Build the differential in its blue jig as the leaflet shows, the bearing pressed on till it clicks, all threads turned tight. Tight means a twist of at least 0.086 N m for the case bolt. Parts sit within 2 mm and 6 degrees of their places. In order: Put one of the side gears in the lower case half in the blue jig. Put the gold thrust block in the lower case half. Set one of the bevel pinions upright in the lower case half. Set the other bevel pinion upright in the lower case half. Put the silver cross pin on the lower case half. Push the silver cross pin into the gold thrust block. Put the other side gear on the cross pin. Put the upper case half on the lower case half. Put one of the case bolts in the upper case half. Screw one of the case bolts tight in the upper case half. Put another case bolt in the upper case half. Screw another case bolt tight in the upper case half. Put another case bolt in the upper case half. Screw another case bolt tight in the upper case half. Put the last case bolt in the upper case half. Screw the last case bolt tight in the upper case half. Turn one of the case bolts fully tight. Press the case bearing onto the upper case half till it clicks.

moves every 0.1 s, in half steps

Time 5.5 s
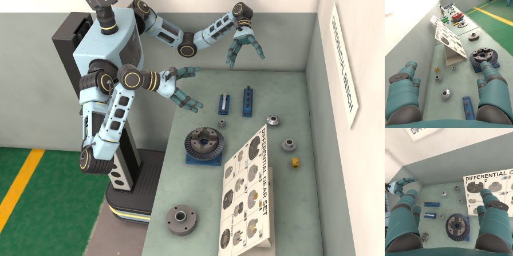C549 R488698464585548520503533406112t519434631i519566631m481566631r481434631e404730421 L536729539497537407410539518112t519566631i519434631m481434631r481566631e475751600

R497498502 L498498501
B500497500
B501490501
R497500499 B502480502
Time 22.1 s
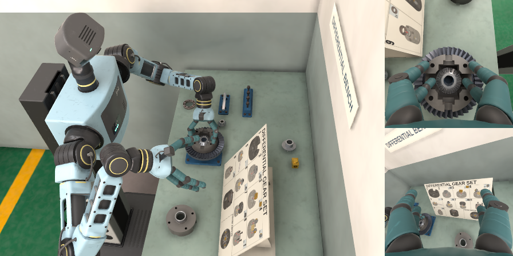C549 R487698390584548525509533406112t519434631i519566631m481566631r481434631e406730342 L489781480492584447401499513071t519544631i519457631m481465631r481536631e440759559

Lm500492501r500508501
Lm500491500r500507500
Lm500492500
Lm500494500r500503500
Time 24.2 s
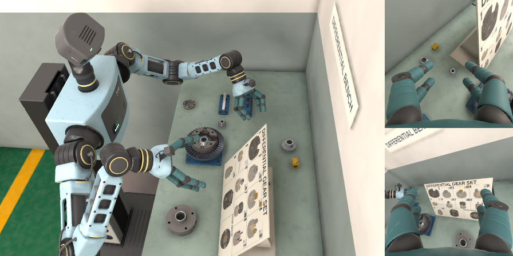C549 R487698391584548525509533406112t519434631i519566631m481566631r481434631e406730342 L543755487539571442418498443057t519537631i519464631m481463631r481537631e459751550

L658488430488436484500
L652492419490438483500
L639496406492440483500
L621498399492446483500
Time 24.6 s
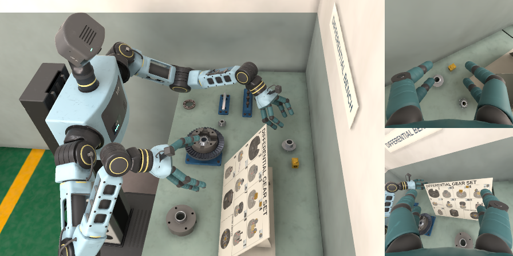C549 R487698390584548525509533406112t519434631i519566631m481566631r481434631e406730342 L568754475560565454441498419058t519537631i519463631m481463631r481537631e469747533

L595500400494454483500
L570500410496464484500
L545500427498474488500
L525500448499482492500
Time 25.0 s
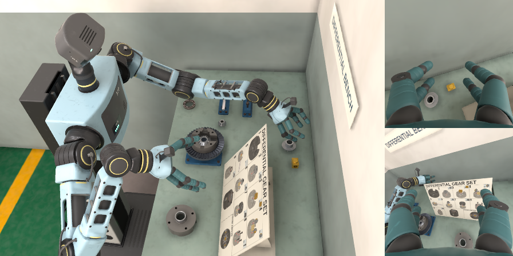C549 R487698390584548525509533406112t519434631i519566631m481566631r481434631e406730342 L580754461572560465457499410058t519537631i519463631m481463631r481537631e474740517

L510500470
L502500486
hold
hold
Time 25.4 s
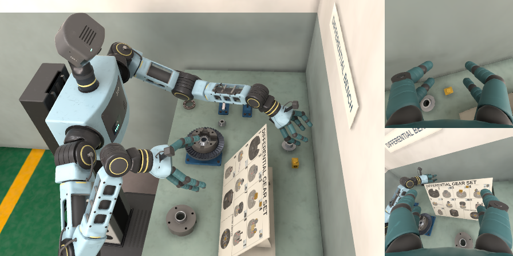C549 R487698390584548525509533406112t519434631i519566631m481566631r481434631e406730342 L581754458574559467460500408058t519537631i519463631m481463631r481537631e474738513

hold
hold
R498502502 L498502502
R498512502e500514500 L498512502e502512500
R496528503e500528500 L498528502e502528500
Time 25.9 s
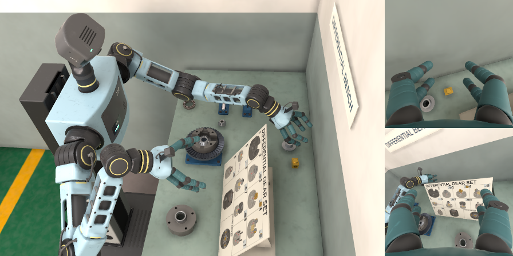C549 R487699390584548525509534406112t519434631i519566631m481566631r481434631e406731343 L581756458574559467460500408058t519537631i519463631m481463631r481537631e474738512

R496546503e500546500 L498546502e502546500
R498562502e498562502 L498562502e500556498
R498568502e499570504 L498568502e498560498
R498568502e499570504 L496568503e498560498
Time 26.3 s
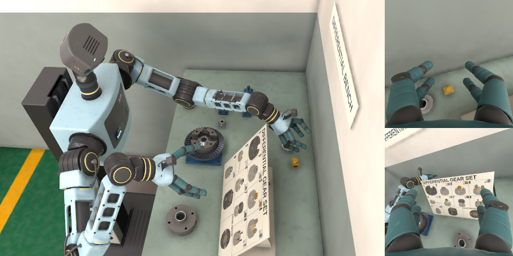C549 R487709390584548525509534406112t519434631i519566631m481566631r481434631e406740343 L581765458574559468460500408058t519537631i519463631m481463631r481537631e474746512

R496562503e498562502 L496560503e500558498
R496556503e500556500 L496556503e500556500
R496554503e500554498 L499554504e502554498
R498556502e500556500 L498556502e502554498
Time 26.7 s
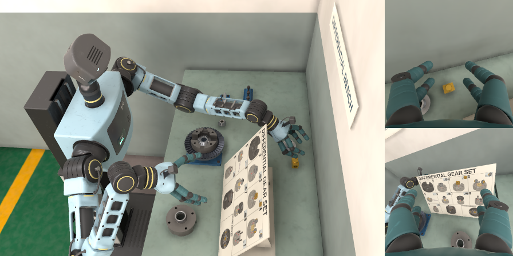C549 R487718390584548525509533406112t519434631i519566631m481566631r481434631e406750343 L581775458574559468460500408058t519537631i519463631m481463631r481537631e474756513

R498556502e500556500 L498554502e502554498
R498552502e502552498 L498550502e502554498
R498540502e503538494 L498540502e504550499
R498524502
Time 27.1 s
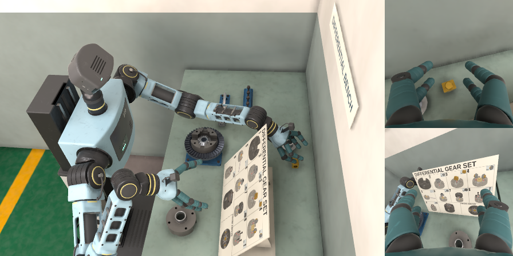C549 R487726390584548525509534406112t519434631i519566631m481566631r481434631e406758343 L581782458574559467460500408058t519537631i519463631m481463631r481537631e474765512

hold
L496502503
R497502505
hold
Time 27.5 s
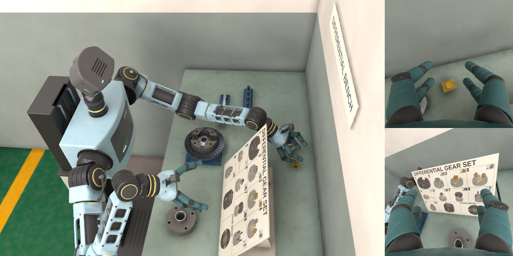C549 R487727390584548525509533406112t519434631i519566631m481566631r481434631e406759342 L581783458574559467460500408058t519537631i519463631m481463631r481537631e474767513

hold
hold
L498512502
L498526502500498500500m500501500r500499500
L498544502502496500500t500496499i500507499m500507499r500493499
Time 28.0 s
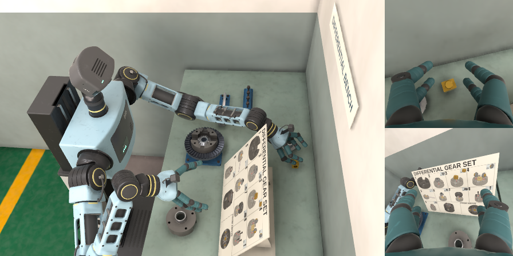C549 R487727390584548525509533406112t519434631i519566631m481566631r481434631e406759342 L581785458574559468460500408058t519537631i519463631m481463631r481537631e474767513

L498556502t500497500i500503500m500503500r500497500
L498552500500496498500t500494499i500509499m500508499r500492499
L498542502t500496500i500504500m500504500r500496500
Lt500488500i500512500m500512500r500488500
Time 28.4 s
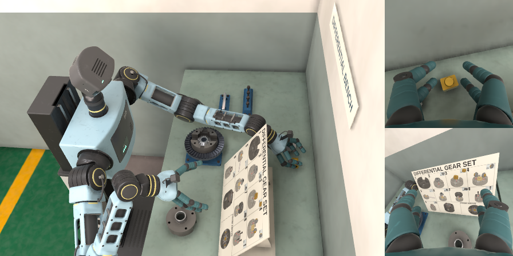C549 R487727390584548525509534406112t519434631i519566631m481566631r481434631e406759342 L581793458575559470462500407046t519532631i519470631m481470630r481530631e473770512

L496512503500500500500t500488501m500510501r500490501
L496504503t500496499i500506499m500506499r500494499
Lt500495498i500511497m500511497r500488497
R498498502 Lt500492496i500517494m500519493r500481493
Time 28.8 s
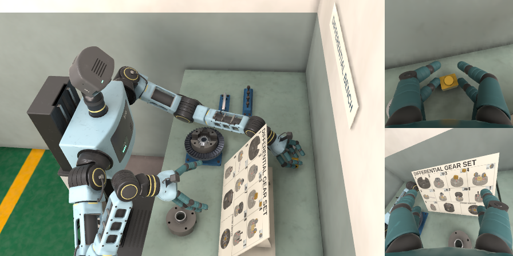C549 R487727390584548525509533406112t519434631i519566631m481566631r481434631e406759342 L581794458575559470462500407028t519523630i519479630m481476631r481524631e472770512

Li500516494r500481493
Li500510496
hold
Li500500501r500483494
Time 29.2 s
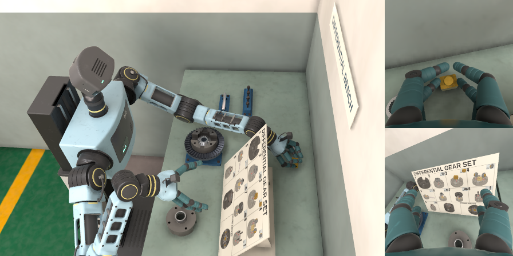C549 R487727390584548525509533406112t519434631i519566631m481566631r481434631e406759342 L581794458575559470462500407006t519515627i519493625m481477630r481523630e473770512

Li500499500
Lt500501500
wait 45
L498488502
L499476504
L498452516
L492430529
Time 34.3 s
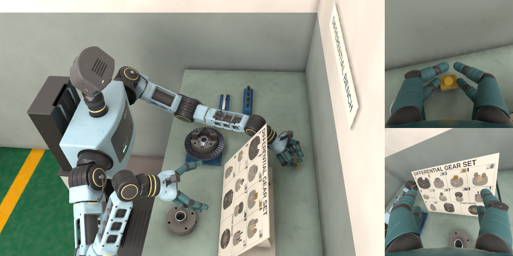C549 R487727390584548525509534406112t519434631i519566631m481566631r481434631e406759342 L581792459575559470462500407007t519515627i519493625m481477630r481523630e473770512

L474408550500498500500
L452396565
L423398571500496500500e483532571
L397408573
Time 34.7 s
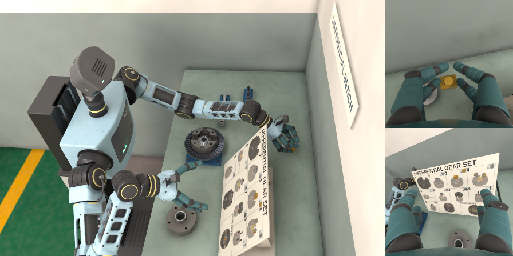C549 R487727390584548525509534406112t519434631i519566631m481566631r481434631e406759342 L576777467575559470463500407007t519515627i519493625m481477630r481523630e472773520

L374428566500496500500
L359444560
L349460549
L346472539500496502500e445548554
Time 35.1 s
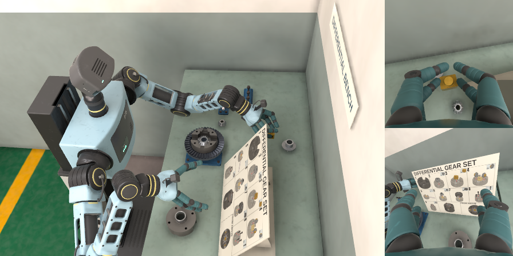C549 R487727390584548525509534406112t519434631i519566631m481566631r481434631e406759342 L555767477576558471465500406007t519515627i519493625m481477630r481523630e465781531

L348484527
L357492515500496502500
L375498503
L398502492
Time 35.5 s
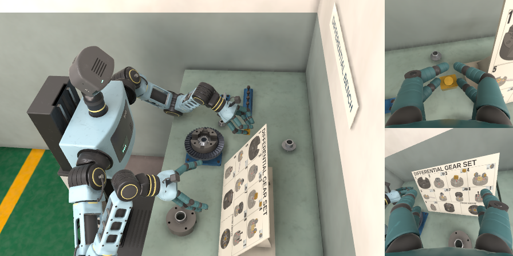C549 R487727390584548525509534406112t519434631i519566631m481566631r481434631e406759342 L532765480577558473466500406007t519515627i519493625m481477630r481523630e456788537

L426502490
L450504489
L471502494
L485500496
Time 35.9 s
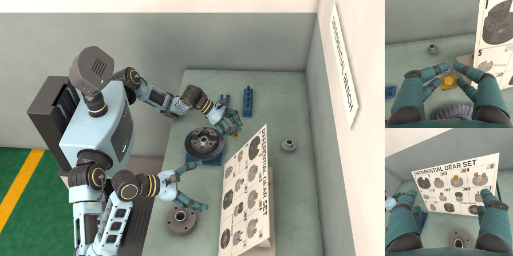C549 R487727390584548525509534406112t519434631i519566631m481566631r481434631e406759342 L523766479577558473467500406007t519515627i519493625m481477630r481523630e453790537

hold
hold
hold
B499500500
B491500500
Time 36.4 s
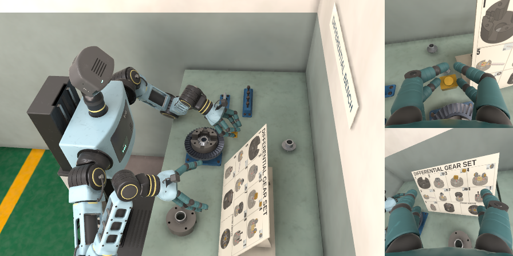C549 R487727390584548525509533406112t519434631i519566631m481566631r481434631e406759342 L522766478576559473467500406007t519515627i519493625m481477630r481523630e453790537

B476500500
B461500501
B450500501
B447500501
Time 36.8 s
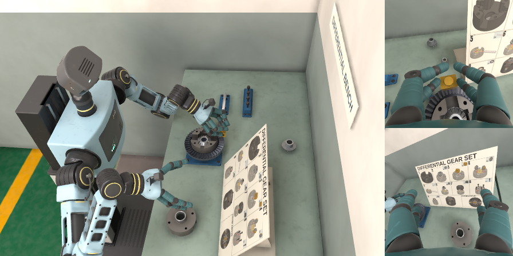C549 R473727393584548525509533406112t519434631i519566631m481566631r481434631e392759345 L507765481576559473467500406007t519515627i519493625m481477630r481523630e439790539

B451500501
B462500501
B477500501
hold
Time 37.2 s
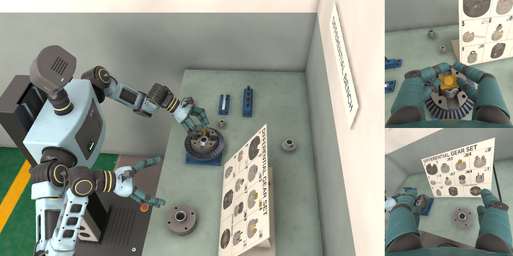C549 R455727395584548525509533406112t519434631i519566631m481566631r481434631e375759347 L490765483577558473467500406007t519515627i519493625m481477630r481523630e422790541

hold
hold
hold
hold
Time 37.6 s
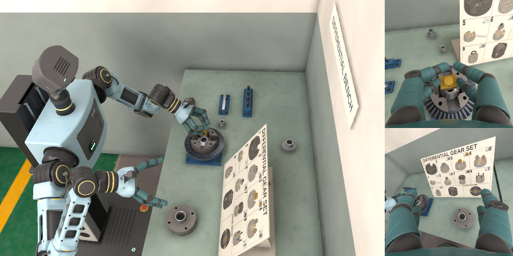C549 R457728395584548526509534406112t519434631i519566631m481566631r481434631e376759347 L492766483576559474467500406007t519515627i519493625m481477630r481523630e422790541

hold
hold
hold
hold
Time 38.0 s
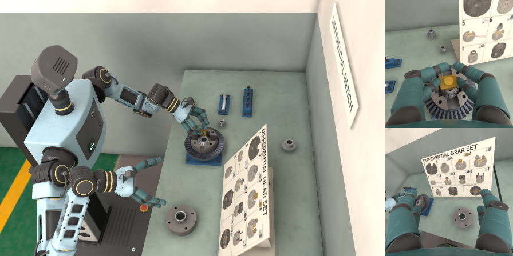C549 R457727395584548525509534406112t519434631i519566631m481566631r481434631e375759347 L491766483576559474467500406007t519515627i519493625m481477630r481523630e422790541

hold
L498510500500500498500
L498522498
L500536498499500496500
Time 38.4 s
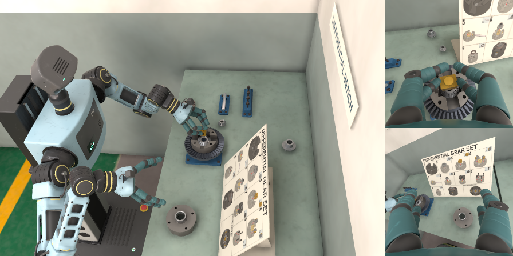C549 R457727395584548525509533406112t519434631i519566631m481566631r481434631e375759347 L491767483577558474467500406007t519515627i519493625m481477630r481523630e421791542

L499544496
L498542498499500496500
L498536500
L498528500
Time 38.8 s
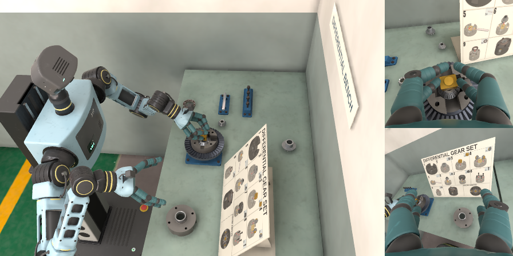C549 R457727395584548526509533406112t519434631i519566631m481566631r481434631e375759347 L491774482578557473467501406007t519515627i519493625m481477630r481523630e416793544

L498520500
L498512500
hold
hold
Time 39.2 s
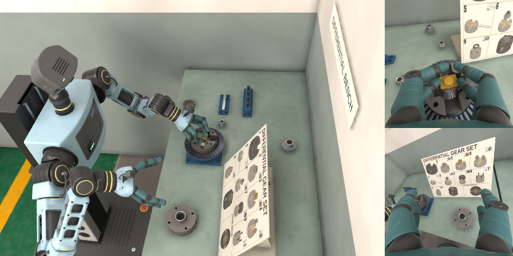C549 R457727395584548525509533406112t519434631i519566631m481566631r481434631e375759347 L491776482578557473467501406007t519515627i519493625m481477630r481523630e414794544

L498500502
hold
hold
Lt500501501i500498501m500515495r500485495
Lt500508502i500489504m500506498r500495498
